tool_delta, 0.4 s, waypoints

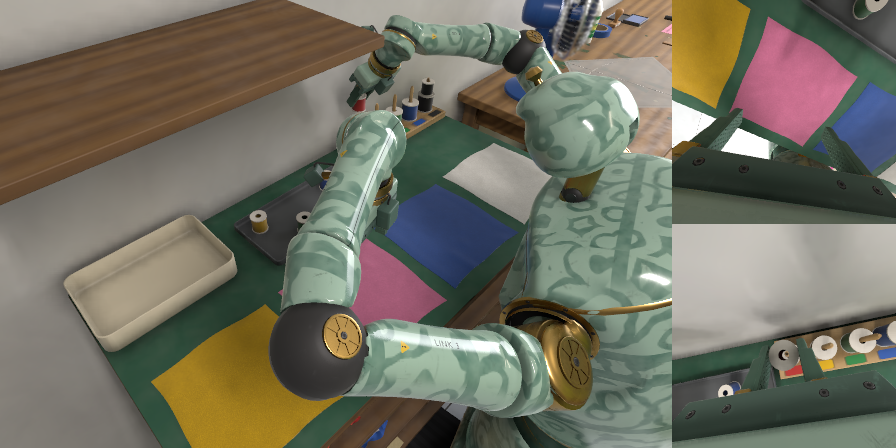R 52 521 992, -37 84 39, 72 0 69, 35. L 45 530 494, 0 100 0, 53 0 85, 110. Base. Camera 1480, 0 69 72, 100 0 0

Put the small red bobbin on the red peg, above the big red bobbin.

R497500503500500500496 L500500500 B500500500
